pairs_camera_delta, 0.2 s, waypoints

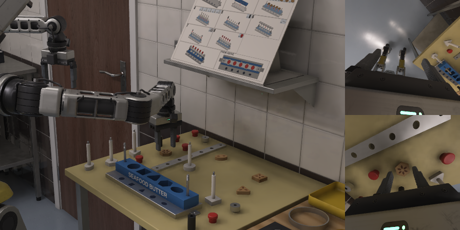R -24 110 1921, 0 95 32, -84 18 -52, 52. L -407 -116 1921, 0 95 32, 91 14 -40, 110. Base. Camera 757, 0 -95 -32

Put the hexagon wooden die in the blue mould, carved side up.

R: position x=+0 y=+13 z=+4 | L: position x=+0 y=+0 z=+0
